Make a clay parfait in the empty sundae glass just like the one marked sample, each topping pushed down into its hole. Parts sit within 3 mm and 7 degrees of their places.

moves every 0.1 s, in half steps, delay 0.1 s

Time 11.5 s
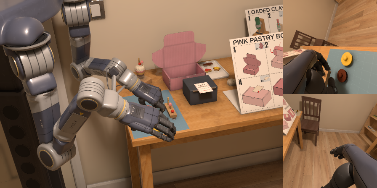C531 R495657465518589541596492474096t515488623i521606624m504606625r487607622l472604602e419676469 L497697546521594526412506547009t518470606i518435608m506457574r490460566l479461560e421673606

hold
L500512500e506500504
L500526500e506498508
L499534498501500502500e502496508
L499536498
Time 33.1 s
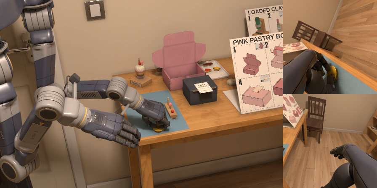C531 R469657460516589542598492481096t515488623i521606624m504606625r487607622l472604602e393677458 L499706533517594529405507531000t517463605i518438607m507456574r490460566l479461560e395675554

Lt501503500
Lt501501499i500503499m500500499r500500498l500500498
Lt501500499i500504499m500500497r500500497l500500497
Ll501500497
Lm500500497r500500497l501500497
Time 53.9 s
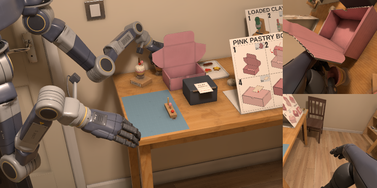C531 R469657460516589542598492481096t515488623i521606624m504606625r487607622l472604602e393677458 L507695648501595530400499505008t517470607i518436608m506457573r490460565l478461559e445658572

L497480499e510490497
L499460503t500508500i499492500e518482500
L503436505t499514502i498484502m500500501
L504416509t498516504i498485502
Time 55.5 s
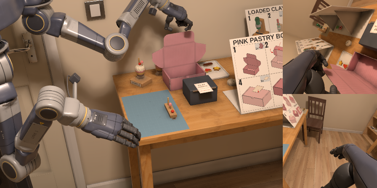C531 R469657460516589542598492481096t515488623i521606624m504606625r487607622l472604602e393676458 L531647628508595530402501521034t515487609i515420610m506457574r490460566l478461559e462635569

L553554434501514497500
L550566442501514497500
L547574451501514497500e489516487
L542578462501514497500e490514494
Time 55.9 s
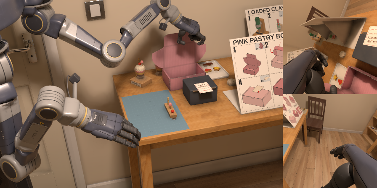C531 R469657460516589542598492481096t515488623i521606624m504606625r487607622l472604602e393676458 L543660614512595530405502531034t515487609i515420610m506457574r490460566l478461559e459639564

L534574474501512497500e493514503
L523562487501510497500
L513542496
L506522499499502498500
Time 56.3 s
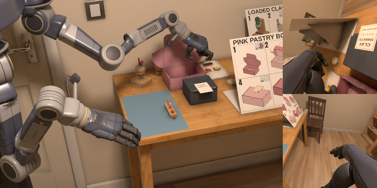C531 R469657460516589542598492481096t515488623i521606624m504606625r487607622l472604602e393677458 L550675609515594529408503539034t515487609i515420610m506457574r490460566l478461559e458642564

hold
hold
hold
hold
B501501500
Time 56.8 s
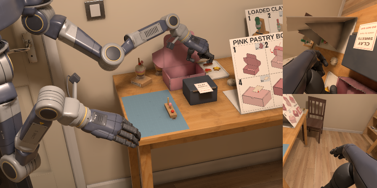C531 R469657460516589542598492481096t515488623i521606624m504606625r487607622l472604602e393677458 L550677609516594529408503539034t515487609i515420610m506457574r490460566l478461559e457643565

B507506497
L498500501 B518514491
B530523485
B538530482
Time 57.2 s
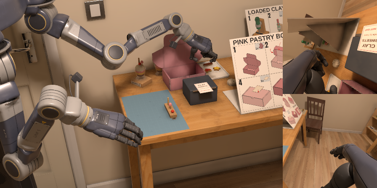C531 R472657461517589542597492479096t515488623i521606624m504606625r487607622l472604602e396677461 L556676608517594529409504541034t515487609i515420610m506457574r490460566l478461559e461643567

B542534481
B541532481
B534527484
B523519489
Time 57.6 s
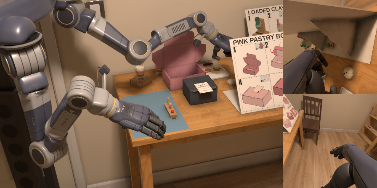C531 R489658469518589541596492474096t515488623i521606624m504606625r487607622l472604602e411677471 L582678611517595527411503546034t515487609i515420610m506457574r490460566l478461559e482643574

B511509494
hold
hold
hold
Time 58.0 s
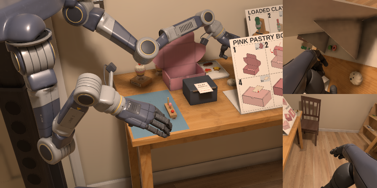C531 R492657470519589541596492472096t515488623i521606624m504606625r487607622l472604602e416677476 L586677611518594527412503547034t515487609i515420610m506457574r490460566l478461559e490643575

hold
hold
hold
hold
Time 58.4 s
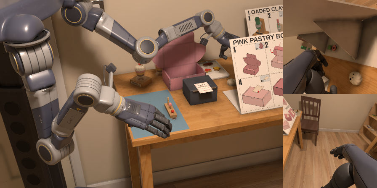C531 R492658470519589541596492472096t515488623i521606624m504606625r487607622l472604602e416677475 L587678611518594527412503547034t515487609i515420610m506457574r490460566l478461559e490643576

hold
hold
L498502501
L499508503
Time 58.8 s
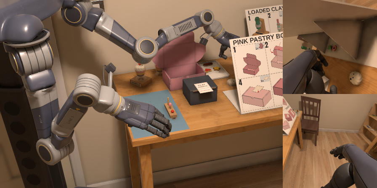C531 R492657470519589541596492472096t515488623i521606624m504606625r487607622l472604602e416677475 L586677611518594527412503547034t515487609i515420610m506457574r490460566l478461559e490643576

L498528505
L498552505
L498570505
L498574505
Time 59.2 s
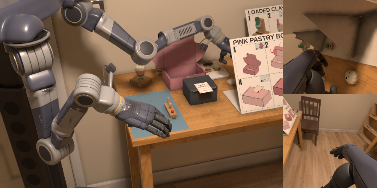C531 R492657470519589541596492472096t515488623i521606624m504606625r487607622l472604602e416677475 L587686612518594527412503547034t515487609i515420610m506457574r490460566l478461559e489645577

L497560504
L496538502499498498500
L498516501
hold
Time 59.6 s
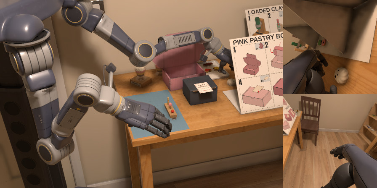C531 R492657470519589541596492472096t515488623i521606624m504606625r487607622l472604602e416677475 L587697612518595527412503547034t515487609i515420610m506457574r490460566l478461559e487648579

hold
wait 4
L496496502
hold
hold
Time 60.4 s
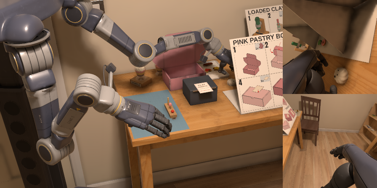C531 R492657470519589541596492472096t515488623i521606624m504606625r487607622l472604602e416677475 L587697612518594527412504547034t515487609i515420610m506457574r490460566l478461559e487648579

hold
L499508498
L501518497
L502526499500502500500
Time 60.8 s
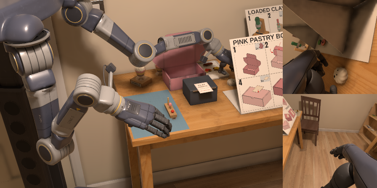C531 R492657470519589541596492472096t515488623i521606624m504606625r487607622l472604602e416677475 L587698612518595527412504547034t515487609i515420610m506457574r490460566l478461559e487648580

L502528499
L499528498
L497524499
L497520499
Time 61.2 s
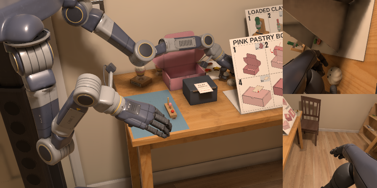C531 R492657470519589541596492472096t515488623i521606624m504606625r487607622l472604602e416677475 L587705612518595527412503547034t515487609i515420610m506457574r490460566l478461559e487649581

L497516499
L498510501
hold
hold
